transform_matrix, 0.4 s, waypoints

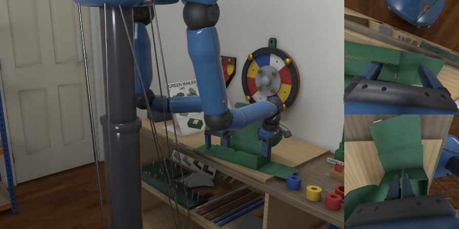R 490 -126 80, 4 16 -99, -95 -30 -9, 11. L 385 73 53, 8 0 -100, -30 95 -3, 94. Base. Camera -584 -1170 685, 48 83 -29, 86 -50 0
right matrix: 0.305 -0.951 0.043 0.490 -0.942 -0.296 0.156 -0.126 -0.136 -0.088 -0.987 0.080; gripper: 0.011
left matrix: -0.951 -0.298 0.084 0.385 -0.300 0.954 -0.003 0.073 -0.079 -0.028 -0.996 0.053; gripper: 0.094
base: 0.000 0.000 0.000

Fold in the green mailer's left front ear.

right matrix: 0.303 -0.952 0.039 0.489 -0.943 -0.294 0.154 -0.126 -0.135 -0.083 -0.987 0.069; gripper: 0.013
left matrix: -0.949 -0.299 0.101 0.401 -0.302 0.953 -0.011 0.123 -0.093 -0.041 -0.995 0.054
